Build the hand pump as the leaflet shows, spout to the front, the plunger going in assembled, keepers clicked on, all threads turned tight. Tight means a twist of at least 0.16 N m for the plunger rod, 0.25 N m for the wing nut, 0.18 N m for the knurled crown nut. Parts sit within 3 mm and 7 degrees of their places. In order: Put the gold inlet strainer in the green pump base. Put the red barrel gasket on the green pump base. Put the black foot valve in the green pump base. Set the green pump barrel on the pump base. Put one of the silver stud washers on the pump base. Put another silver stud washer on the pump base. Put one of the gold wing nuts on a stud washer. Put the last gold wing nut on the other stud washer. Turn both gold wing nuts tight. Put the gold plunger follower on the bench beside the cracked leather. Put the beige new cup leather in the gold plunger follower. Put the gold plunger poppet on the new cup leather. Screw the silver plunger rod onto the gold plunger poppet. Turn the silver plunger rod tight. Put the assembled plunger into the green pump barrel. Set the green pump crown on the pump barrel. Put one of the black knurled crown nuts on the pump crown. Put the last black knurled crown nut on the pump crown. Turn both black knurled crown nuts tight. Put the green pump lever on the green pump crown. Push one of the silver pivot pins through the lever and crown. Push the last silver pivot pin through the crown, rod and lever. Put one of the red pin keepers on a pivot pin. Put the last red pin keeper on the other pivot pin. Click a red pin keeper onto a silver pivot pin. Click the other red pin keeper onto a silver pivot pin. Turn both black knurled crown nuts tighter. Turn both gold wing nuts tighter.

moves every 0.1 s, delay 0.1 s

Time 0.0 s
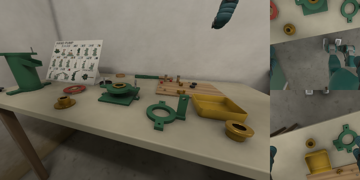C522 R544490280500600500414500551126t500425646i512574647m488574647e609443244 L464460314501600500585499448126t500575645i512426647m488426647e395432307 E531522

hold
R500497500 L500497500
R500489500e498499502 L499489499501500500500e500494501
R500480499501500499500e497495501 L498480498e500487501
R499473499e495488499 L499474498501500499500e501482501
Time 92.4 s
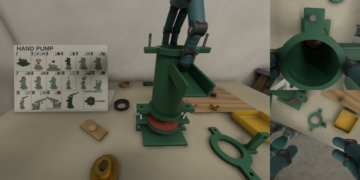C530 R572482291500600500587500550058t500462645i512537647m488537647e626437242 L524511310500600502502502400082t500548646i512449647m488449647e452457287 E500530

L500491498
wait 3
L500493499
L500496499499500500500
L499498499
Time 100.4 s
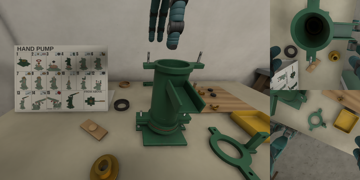C530 R572482291500600500587500550126t500425645i512574647m488574646e626437243 L512501308501600501502501400114t500567646i512435647m488435647e439453288 E500530

L440486492
L441486492499500501500
L440487492
L441487492e449488474
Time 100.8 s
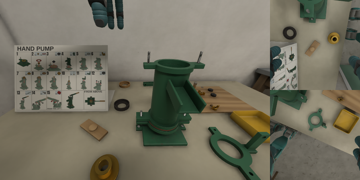C530 R572482291500600500587500550126t500425645i512574647m488574646e626437243 L485494305501600501502501400114t500567646i512435647m488435647e414450283 E500530

L441487492e452483469
L441486492e455488466
L442488492499500501500e459495466
L445488493e465496466
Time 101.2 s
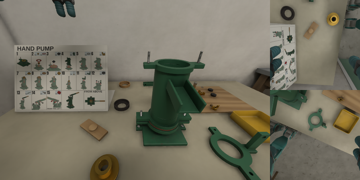C530 R572482291500600500587500550126t500425645i512574647m488574646e626437243 L459488302501600501502501400114t500567646i512435647m488435647e392446269 E500530

L454490494
L465491495
L479495497
L492498500
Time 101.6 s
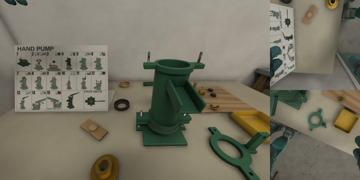C530 R572482291500600500587500550126t500425645i512574647m488574646e626437243 L437483299501600500502500400114t500567646i512435647m488435647e378444254 E500530

L499500501
hold
hold
hold
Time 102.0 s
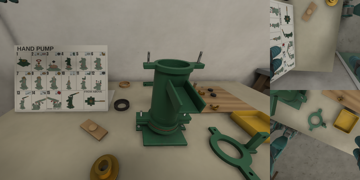C530 R572482291500600500587500550126t500425645i512574647m488574646e626437243 L436483299500600500501500400114t500567646i512435647m488435647e378444254 E500530

hold
L500500500 B502497500
B506492500
B511486500
B515480500
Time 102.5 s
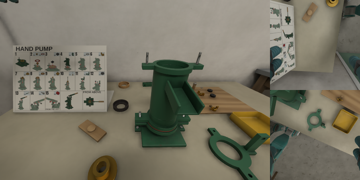C530 R571482291500600500587500550126t500425645i512574647m488574646e626437243 L436483299500600500501500400114t500567646i512435647m488435647e378444254 E500530

B519476500
B521472500
B523469500
B525467499
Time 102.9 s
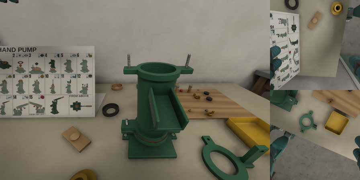C530 R571482291500600500587500550126t500425645i512574647m488574646e626437243 L436483299500600500501500400114t500567646i512435647m488435647e378444254 E500530

B527466499
B527465500
B527465500
B526466500
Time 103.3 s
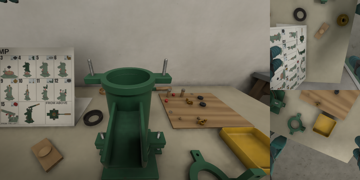C530 R572482291500600500587500550126t500425645i512574647m488574646e624437241 L436483299500600500501500400114t500567646i512435647m488435647e376444253 E500530

B524468500
B522471500
B520474500
B516478500
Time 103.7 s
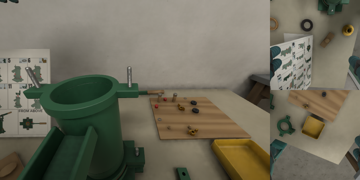C530 R572482291500600500587500550126t500425645i512574647m488574646e626437243 L436483299500600500502500400114t500567646i512435647m488435647e378444254 E500530

B512484500
B509489500
B505494500
hold
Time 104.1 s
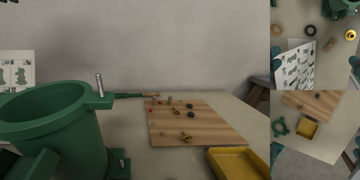C530 R572482291500600500587500550126t500425645i512574647m488574646e625437242 L436483299500600500502500400114t500567646i512435647m488435647e378444254 E500530

hold
hold
hold
hold
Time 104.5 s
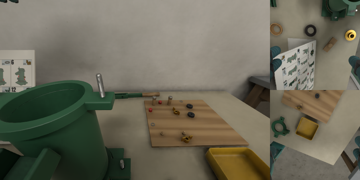C530 R572482291500600500587500550126t500425645i512574647m488574646e626437243 L436483299500600500501500400114t500567646i512435647m488435647e378444254 E500530

R500504503500499500500t500505500i500496500m500495500
R499508506t500512500i500488500m500488500
R498512509500498500500t500512500i500488500m500488500
R497515512500497500500t500510500i500489500m500489500
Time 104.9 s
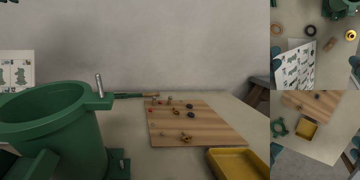C530 R571485293500600500586500551116t500432646i512566647m488566647e626438244 L436483299500600500502500400114t500567646i512435647m488435647e378444254 E500530

R497519515500496500500t500507500i500489500m500489500
R497522517500496500500t500506500i500489500m500488500
R497524518500495500500t500506500i500489500m500489500
R496526519501495500500t500506499i500489499m500489498
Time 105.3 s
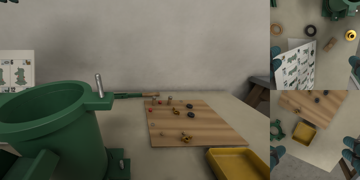C530 R570495301500600499582500557091t500443646i512552647m488551647e623442250 L436483299500600500502500400114t500567646i512435647m488435647e378444254 E500530

R496527520501495500500t500507500i500489495m500488493
R496527521500495500500t500508500i500488491m500488489
R496527521500495500500t500509499i500487485m500487486
R496527521501494500500t500509496i500489488m500489490e491509515
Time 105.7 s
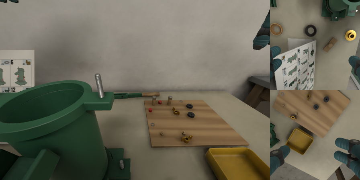C530 R568507310500600499577500564067t500452646i512536638m488535637e620447258 L436483299500600500502500400114t500567646i512435647m488435647e378444254 E500530

R496526520501494500500t500509492i500490492m500490494
R496526520501495500500t500509489i500490497m500490498
R496527520500495500500t500512487i500494499m500494499
R497527520500495500500t500511491i500495500m500495500
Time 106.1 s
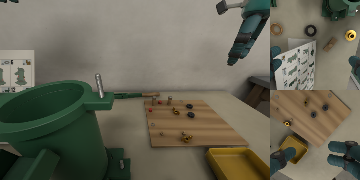C530 R566518318500600499572500569045t500462637i512526631m488525631e617451263 L436483299500600500501500400114t500567646i512435647m488435647e378444254 E500530

R496526521501495500500t500509495i500495500m500496500
R496526521501495500500t500506499i500496500m500497500
R496527520501495500500t500505500
R496527520501495500500t500504500i500501500
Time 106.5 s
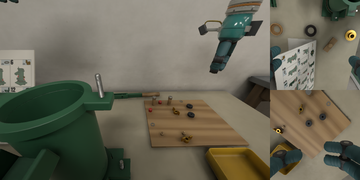C530 R565530327500600499567500575030t500473630i512521630m488520631e611458269 L436483299500600500502500400114t500567646i512435647m488435647e378444254 E500530

R496527520500494500500t500505499i500499499m500498499
R496526520500494500500t500503500i500499500m500500499
R496527520501495500500t500502499i500497499m500498499
R496526521501495500500t500505498i500495499m500496499
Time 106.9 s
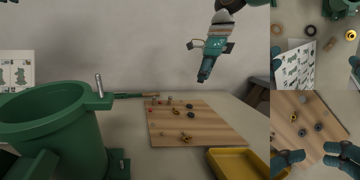C530 R563542335500600499560501580024t500478629i512520630m488519630e605466275 L436483299500600500502500400114t500567646i512435647m488435647e378444254 E500530

R496526520501495499500t500501500i500501501m500501501
R496527520501495499500i500502501
R496527520501495500500
R497527518500495500500
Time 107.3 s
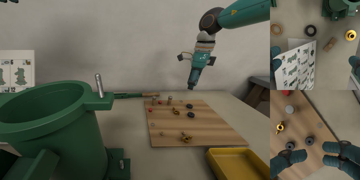C530 R561554344500600499553500585022t500480629i512519631m488519630e595474281 L436483299500600500502500400114t500567646i512435647m488435647e378444254 E500530

R497525516501496500500
R497523513501497500500
R498520509500498500500
R499518505
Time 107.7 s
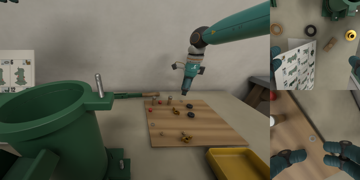C530 R560566351500600499548501588024t500479629i512520631m488520631e582484285 L436483299500600500501500400114t500567646i512435647m488435647e378444254 E500530

R500514502501499500500
R501510500
R500504500
hold
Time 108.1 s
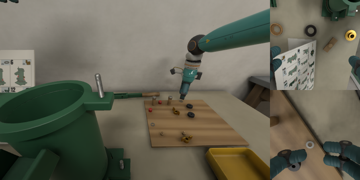C530 R560570351500600500547500588024t500479629i512520631m488520631e580486284 L436483299500600500501500400114t500567646i512435647m488435647e378444254 E500530

hold
R500500500
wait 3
R500501501
hold
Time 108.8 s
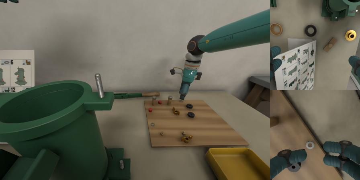C530 R560570352500600500547500588024t500479629i512520631m488520631e580486284 L436483299500600500502500400114t500567646i512435647m488435647e378444254 E500530

hold
hold
R500501499
R500503498
R500504497
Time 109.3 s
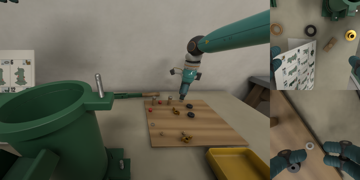C530 R559571351500600500547500588024t500479629i512520631m488520631e580487285 L436483299500600500502500400114t500567646i512435647m488435647e378444254 E500530

R500505497
R499505497
R499505497
R500505497
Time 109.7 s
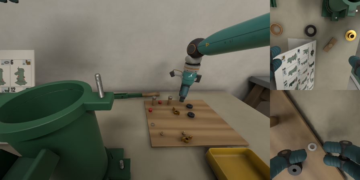C530 R559573350500600500547500588024t500479629i512520631m488520631e581488284 L436483299500600500502500400114t500567646i512435647m488435647e378444254 E500530

R500505498
R499505499
R499505499
R500506500
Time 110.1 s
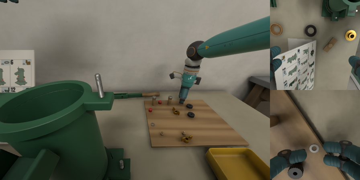C530 R559575349500600500547500588024t500479629i512520631m488520631e581489284 L436483299500600500502500400114t500567646i512435647m488435647e378444254 E500530

R500506500
R500506499
R500505500
R500500500
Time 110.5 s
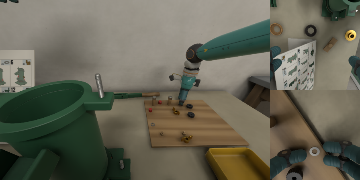C530 R559577349500600500547500588024t500479629i512520631m488520630e580490284 L436483299500600500502500400114t500567646i512435647m488435647e378444254 E500530

hold
hold
hold
hold
hold
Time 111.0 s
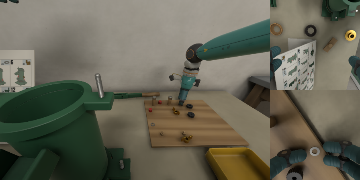C530 R559577349500600500547500588024t500479629i512520631m488520630e580490284 L436483299500600500501500400114t500567646i512435647m488435647e378444254 E500530

Rt500505500i500496500m500496500
Ri500495500m500495500
R500501500t500505500i500495500
Rt500503500i500495500m500495500
R500502499t500502500i500495500m500495500
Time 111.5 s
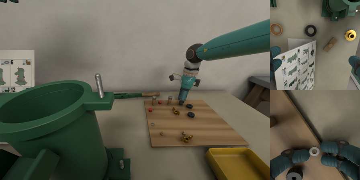C530 R559577349500600500548500588014t500484629i512516631m488516630e580490284 L436483299500600500502500400114t500567646i512435647m488435647e378444254 E500530

Rt500502500i500495500m500495500
Rt500503500i500495500m500495500
Rt500503500i500495500m500496500
R500501500t500504500i500495500m500496500
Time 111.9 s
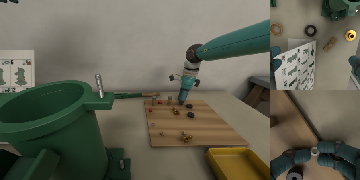C530 R559577349500600500547500588006t500486629i512510630m488510630e580490284 L436483299500600500502500400114t500567646i512435647m488435647e378444254 E500530

Rt500499500i500500501m500500501
Rt500501499i500499499m500499499
Rt500502498i500498498m500498498
hold
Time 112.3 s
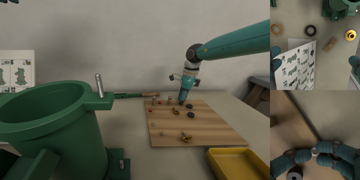C530 R559577349500600500548500588005t500486629i512509631m488509630e580490284 L436483299500600500502500400114t500567646i512435647m488435647e378444254 E500530

Rt500504499i500497499m500497499
hold
hold
R500492500
R500482500
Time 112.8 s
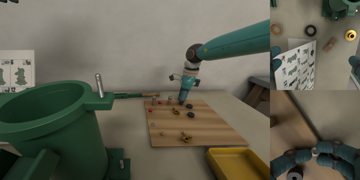C530 R559577349500600500547500588005t500487630i512509631m488509631e580490284 L436483299500600500501500400114t500567646i512435647m488435647e378444254 E500530

R501469500
R500464499
R500468499
R499476500
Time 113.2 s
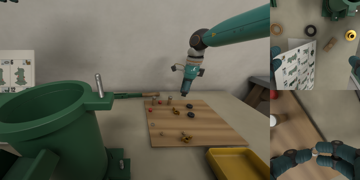C530 R559564349500600501547500588005t500487630i512509631m488509631e585483284 L436483299500600500502500400114t500567646i512435647m488435647e378444254 E500530

R500487500
R500495500
hold
hold
hold
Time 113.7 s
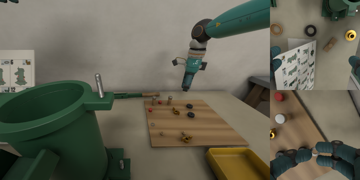C530 R559559349500600500547500588005t500487630i512509631m488509631e587479284 L436483299500600500502500400114t500567646i512435647m488435647e378444254 E500530

B496504500
B490512500
B484520500
R497498498 B479525500
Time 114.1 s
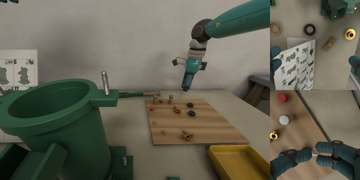C530 R559559349500600500547500588005t500487630i512509631m488509631e588479284 L436483299500600500501500400114t500567646i512435647m488435647e379444255 E500530

B475529500
B474531500
B475530500
B478526500
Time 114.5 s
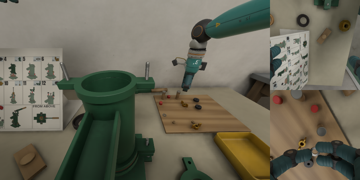C530 R559559349500600500547500588005t500487630i512509631m488509631e589479285 L436483299500600500502500400114t500567646i512435647m488435647e380444256 E500530

B483520500
B489513500
B495506500
hold
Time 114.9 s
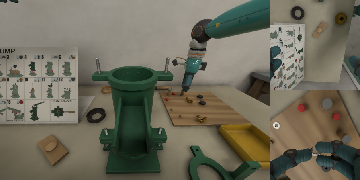C530 R559559349500600500547500588005t500487630i512509631m488509631e588479284 L436483299500600500501500400114t500567646i512435647m488435647e379444255 E500530

hold
hold
hold
hold
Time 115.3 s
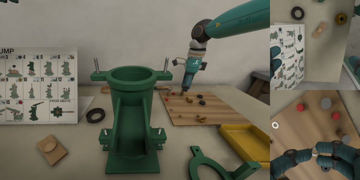C530 R559559349500600500547500588005t500487630i512509631m488509631e587479283 L436483299500600500501500400114t500567646i512435647m488435647e378444254 E500530

hold
hold
R489497503500497499500
R476493506500492499500
R461489508500488498500
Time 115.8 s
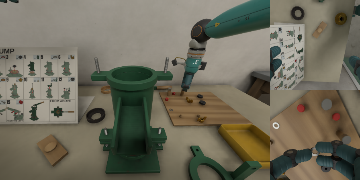C530 R557558350500600500546500589005t500487630i512509631m488509631e586479284 L436483299500600500502500400114t500567646i512435647m488435647e378444254 E500530

R451487508500484496500
R444488500500481496500
R441490489499481496500t500504497m500498499
R442492480499481496500
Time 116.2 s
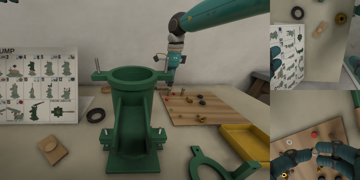C530 R537553352504600500524499597005t500487630i512509631m488509631e570477288 L436483299500600500501500400114t500567646i512435647m488435647e378444254 E500530

R444494474499481496500
R445496470498481496500
R445497467498481496500
R446497467498481497500
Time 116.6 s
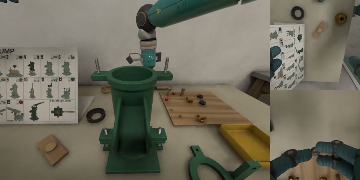C530 R512550341510599500495500600005t500487629i512509631m488509631e557475289 L436483299500600500501500400114t500567646i512435647m488435647e378444254 E500530

R447497467497482497500
R448496467497482496500
R448496466497482496500
R451496462497481497500
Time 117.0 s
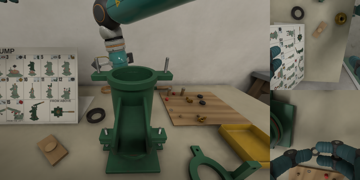C530 R488549326516599501467505594005t500487629i512509631m488509631e540474287 L436483299500600500502500400114t500567646i512435647m488435647e378444254 E500530

R456497457496481497500
R465497450496481496500
R477498447496482496500
R497507454496485497500
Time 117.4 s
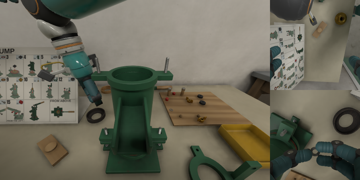C530 R468547304522598501438513578005t500487629i512509631m488509631e524472282 L436483299500600500501500400114t500567646i512435647m488435647e378444254 E500530

R514517466497489498500
R521520483498495499500
R518516495
R510509500500500500500
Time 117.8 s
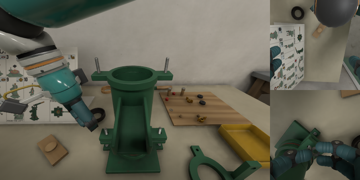C530 R472552292524597501429517568005t500487629i512509631m488509631e529474284 L436483299500600500502500400114t500567646i512435647m488435647e378444254 E500530

hold
hold
hold
R506501502
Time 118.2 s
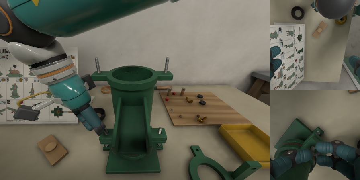C530 R475554292524597501429517568005t500487629i512509631m488509631e532475284 L436483299500600500502500400114t500567646i512435647m488435647e378444254 E500530

R512503504
R513505504
R510506503
R505504501
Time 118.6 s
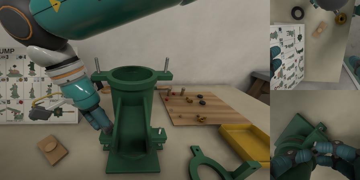C530 R479556293524597501429517568005t500487629i512509631m488509631e535476286 L436483299500600500502500400114t500567646i512435647m488435647e378444254 E500530

R502501501
hold
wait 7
R500501499
R500502499
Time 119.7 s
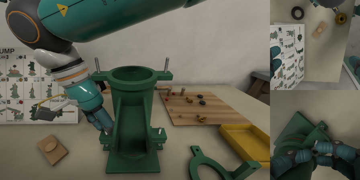C530 R480557293524597501429517568005t500487629i512509631m488509631e536476286 L436483299500600500501500400114t500567646i512435647m488435647e378444254 E500530

hold
R500502500
hold
Rt500503499m500497499
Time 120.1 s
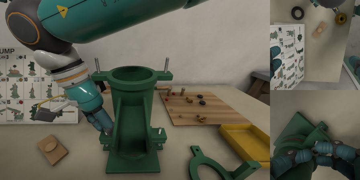C530 R480557293524597501429517568003t500488629i512509631m488508630e536476286 L436483299500600500502500400114t500567646i512435647m488435647e378444254 E500530

hold
R500499500i500497498
R501499500
R501498499
